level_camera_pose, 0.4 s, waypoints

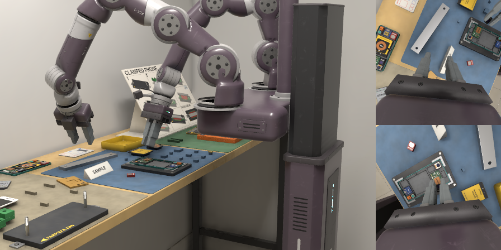R -126 385 1623, -28 92 -28, -71 0 71, 13. L -310 345 1504, 13 84 53, 97 1 -25, 39. Base. Camera 455, 0 20 98, 100 0 0
R468596656472592472429500571013 L422586626513584553597501475039 B500500500

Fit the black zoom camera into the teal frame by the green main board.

R461597652460591492473496596010 L422586626513584553597501474039 B500501500
